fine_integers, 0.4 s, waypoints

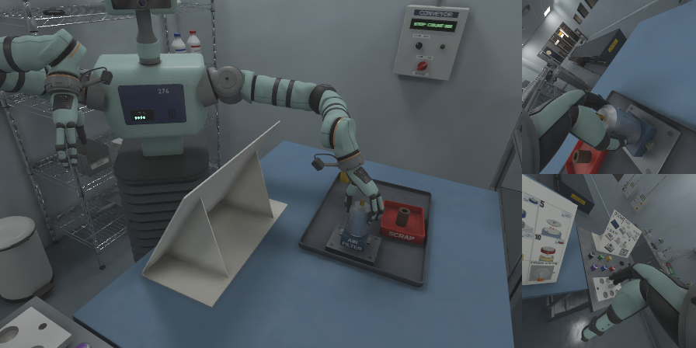R 473 -119 1133, 0 0 -100, 100 0 0, 81, tips 13 -10 103, 18 89 104, 3 89 105. L 557 498 961, -1 0 -100, -80 -60 1, 43, tips 14 -12 105, 20 -68 105, 4 -67 105. Base. Camera 1164 127 1454, -85 17 -50, 19 98 2
47277,-11857,113324,-22193,-22217,38,8060,1260,-1024,10333,1784,8896,10429,338,8945,10526,55660,49841,96112,28050,-13993,-133,4280,1357,-1197,10471,2013,-6751,10538,443,-6724,10524,0,0,0

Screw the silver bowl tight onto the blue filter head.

47286,-11887,113313,-22198,-22214,38,8060,1259,-1023,10334,1785,8896,10429,338,8945,10527,55688,49927,96120,19519,-24588,7,2805,1358,-3148,10147,1898,-5691,10423,475,-5672,10307,-3,-3,4
